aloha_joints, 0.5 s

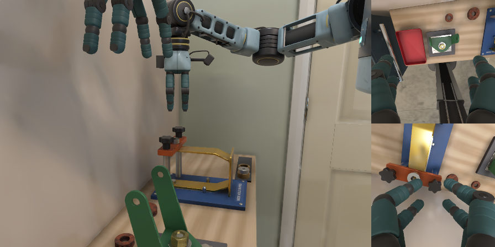R joints 73 39 -66 96 -102 104 121, 495 -169 259, 0 0 -100, -38 93 0, 30, tips 19 -23 131, 19 23 131, -19 23 131, -19 -23 131. L joints 111 43 -91 107 -71 98 -25, 428 142 379, 0 0 -100, 0 -100 0, 112, tips 19 66 131, 19 -66 131, -19 -66 131, -19 66 131. Torso joints 831. Base. Camera 227 471 349, 35 -91 -20, -93 -36 1
[1.945, 0.754, -1.594, 1.873, -1.239, 1.710, -0.432, 1.00, 0.019, 0.066, 0.131, 0.019, -0.066, 0.131, -0.019, -0.066, 0.131, -0.019, 0.066, 0.131, 1.268, 0.682, -1.149, 1.684, -1.787, 1.820, 2.110, 0.27, 0.019, -0.023, 0.131, 0.019, 0.023, 0.131, -0.019, 0.023, 0.131, -0.019, -0.023, 0.131, 0.831, 0.000, 0.000, 0.000]

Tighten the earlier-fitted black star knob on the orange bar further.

[1.945, 0.753, -1.594, 1.870, -1.240, 1.711, -0.433, 1.00, 0.019, 0.066, 0.131, 0.019, -0.066, 0.131, -0.019, -0.066, 0.131, -0.019, 0.066, 0.131, 1.400, 0.774, -1.225, 1.774, -1.654, 1.813, 2.069, 0.27, 0.019, -0.023, 0.131, 0.019, 0.023, 0.132, -0.019, 0.023, 0.131, -0.019, -0.023, 0.131, 0.831, 0.000, 0.000, 0.000]
